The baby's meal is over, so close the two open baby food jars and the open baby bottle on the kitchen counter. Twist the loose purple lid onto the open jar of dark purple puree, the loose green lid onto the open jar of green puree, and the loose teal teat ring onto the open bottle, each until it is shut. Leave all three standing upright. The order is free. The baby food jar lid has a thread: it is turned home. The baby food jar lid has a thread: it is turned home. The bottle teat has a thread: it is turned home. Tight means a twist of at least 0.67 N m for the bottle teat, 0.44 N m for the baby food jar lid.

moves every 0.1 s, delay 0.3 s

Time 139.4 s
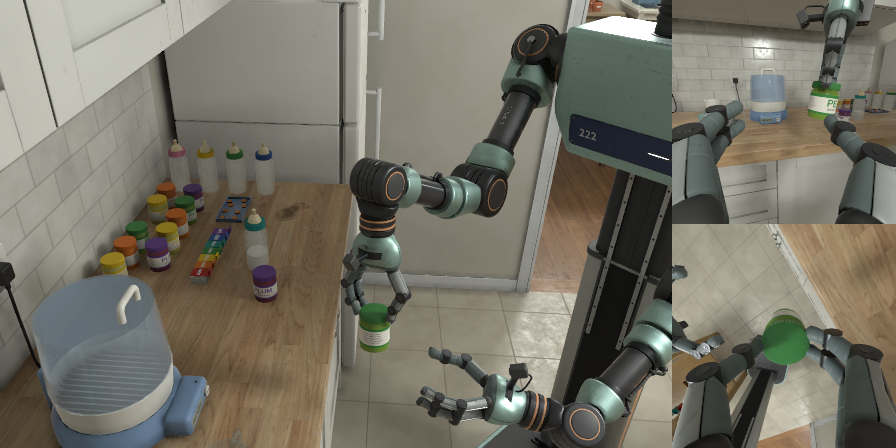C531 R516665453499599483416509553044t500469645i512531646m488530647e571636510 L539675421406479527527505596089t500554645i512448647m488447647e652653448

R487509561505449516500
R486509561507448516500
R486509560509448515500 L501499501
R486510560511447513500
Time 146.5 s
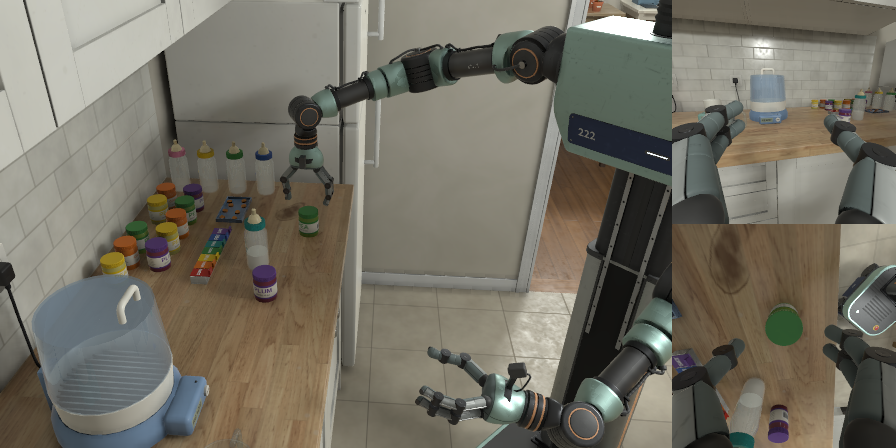C531 R481683592500600500598500480088t500447645i512552646m488552647e555604612 L539675421406479527527505596089t500554645i512448647m488447647e652653447

done
